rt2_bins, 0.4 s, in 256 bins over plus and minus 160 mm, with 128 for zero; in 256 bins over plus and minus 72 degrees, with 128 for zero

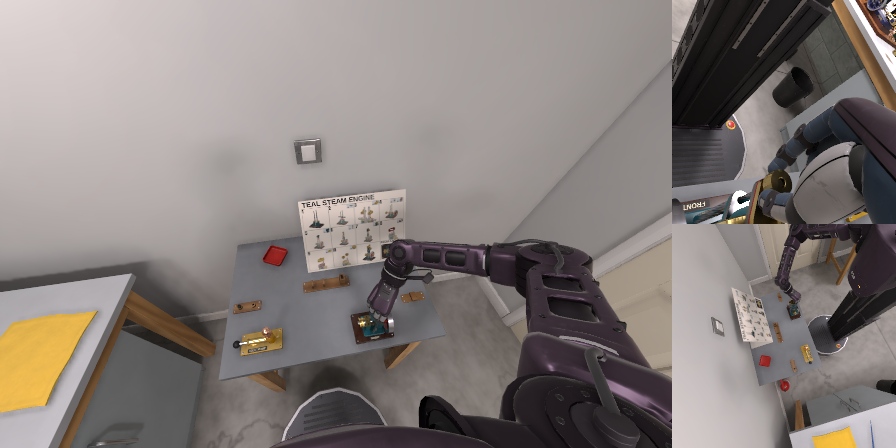R 333 -183 190, 0 0 -100, -74 67 0, 3, tips 13 28 103, 17 51 104, 5 37 60, -8 34 54, -18 33 48. Base. Camera 128 -17 830, 65 -11 -75, -17 -99 0

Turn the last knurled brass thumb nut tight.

0 127 129 128 128 128 61 255 128 125 131 127 132 132 128 128 126 128 128 126 129 129 126 128 128 128
